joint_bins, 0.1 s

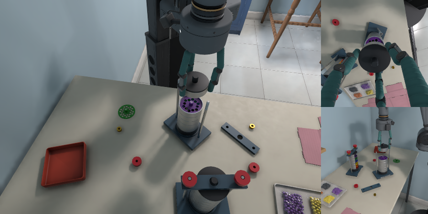R joints 45 -11 5 116 -19 69 -121, 398 -268 250, -1 0 -100, -93 37 0, 74. Torso joints 796. Base. Camera 668 -539 657, -50 30 -81, 54 84 -2

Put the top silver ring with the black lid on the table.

129 128 127 124 126 134 125 127 128 128 128 128
